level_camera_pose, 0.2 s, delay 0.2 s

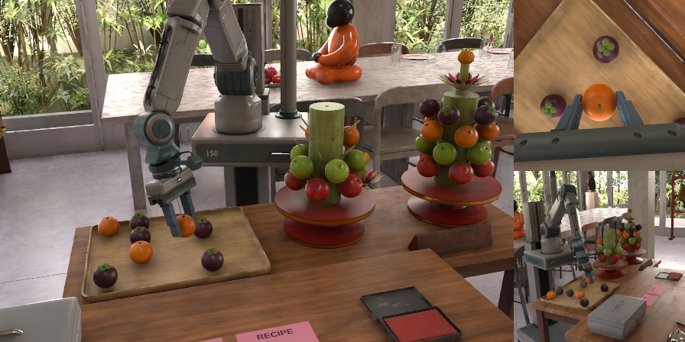R -174 505 966, 22 97 -10, -46 1 -89, 48. Base. Camera 590, -1 37 93, 100 2 0
R457626491522597490454501411048 B500500500

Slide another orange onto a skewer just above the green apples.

R479614490512599498452504412045
